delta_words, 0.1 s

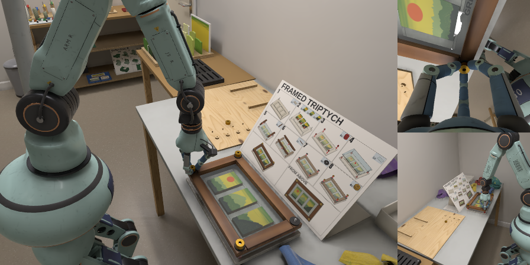R -25 604 643, -1 100 0, -98 -1 -19, 16, tips 0 -14 146, 15 9 146, -14 8 147. Base. Camera 1478, 0 59 81, 100 1 0

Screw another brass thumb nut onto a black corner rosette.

R right 1 tipaway 0 close 1t500498500i501500500m499501500 B500500500
